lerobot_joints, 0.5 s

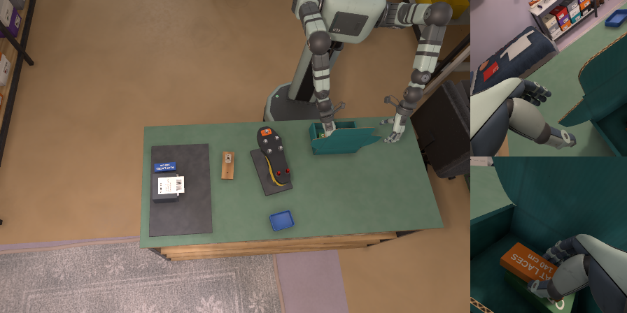R joints 109 -11 16 86 -7 16 7, 552 50 53, -8 39 -92, 98 21 1, 36, tips 13 12 105, 17 60 105, 4 60 105, -10 61 102. L joints 141 7 -2 99 -4 -9 16, 587 217 230, -4 -29 -96, -96 -26 12, 68, tips 13 1 105, 17 -80 106, 3 -80 105, -10 -81 102. Torso joints 815. Base. Camera 1338 -398 1492, -39 -1 -92, -14 99 5
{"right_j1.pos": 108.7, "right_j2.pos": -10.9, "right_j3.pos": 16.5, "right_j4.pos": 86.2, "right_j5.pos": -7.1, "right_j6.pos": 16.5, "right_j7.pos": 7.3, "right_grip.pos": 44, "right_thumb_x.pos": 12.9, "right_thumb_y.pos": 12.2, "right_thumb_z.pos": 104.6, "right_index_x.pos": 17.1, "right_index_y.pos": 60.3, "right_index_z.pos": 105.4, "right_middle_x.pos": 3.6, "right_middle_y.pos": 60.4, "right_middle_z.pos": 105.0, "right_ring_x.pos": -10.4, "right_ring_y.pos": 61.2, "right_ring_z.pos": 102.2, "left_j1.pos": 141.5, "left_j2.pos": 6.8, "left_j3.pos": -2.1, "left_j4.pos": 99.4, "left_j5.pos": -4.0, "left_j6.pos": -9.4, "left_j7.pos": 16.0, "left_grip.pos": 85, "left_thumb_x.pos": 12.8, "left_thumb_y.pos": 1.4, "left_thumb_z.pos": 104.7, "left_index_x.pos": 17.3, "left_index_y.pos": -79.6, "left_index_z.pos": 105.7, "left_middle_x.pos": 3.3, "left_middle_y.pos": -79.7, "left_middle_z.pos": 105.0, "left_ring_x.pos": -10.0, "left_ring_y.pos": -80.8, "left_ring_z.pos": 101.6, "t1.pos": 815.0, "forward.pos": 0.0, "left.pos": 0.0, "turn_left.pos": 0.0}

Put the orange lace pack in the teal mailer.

{"right_j1.pos": 108.3, "right_j2.pos": -10.9, "right_j3.pos": 16.4, "right_j4.pos": 85.8, "right_j5.pos": -7.1, "right_j6.pos": 16.6, "right_j7.pos": 7.2, "right_grip.pos": 43, "right_thumb_x.pos": 12.4, "right_thumb_y.pos": 11.6, "right_thumb_z.pos": 104.7, "right_index_x.pos": 17.1, "right_index_y.pos": 60.4, "right_index_z.pos": 105.4, "right_middle_x.pos": 3.6, "right_middle_y.pos": 60.5, "right_middle_z.pos": 105.0, "right_ring_x.pos": -10.4, "right_ring_y.pos": 61.4, "right_ring_z.pos": 102.1, "left_j1.pos": 141.4, "left_j2.pos": 6.9, "left_j3.pos": -2.1, "left_j4.pos": 99.2, "left_j5.pos": -4.0, "left_j6.pos": -9.5, "left_j7.pos": 16.0, "left_grip.pos": 75, "left_thumb_x.pos": 12.8, "left_thumb_y.pos": -2.1, "left_thumb_z.pos": 104.7, "left_index_x.pos": 17.3, "left_index_y.pos": -77.1, "left_index_z.pos": 105.7, "left_middle_x.pos": 3.3, "left_middle_y.pos": -75.2, "left_middle_z.pos": 106.0, "left_ring_x.pos": -11.0, "left_ring_y.pos": -75.3, "left_ring_z.pos": 102.6, "t1.pos": 815.1, "forward.pos": -0.1, "left.pos": -0.3, "turn_left.pos": 0.0}
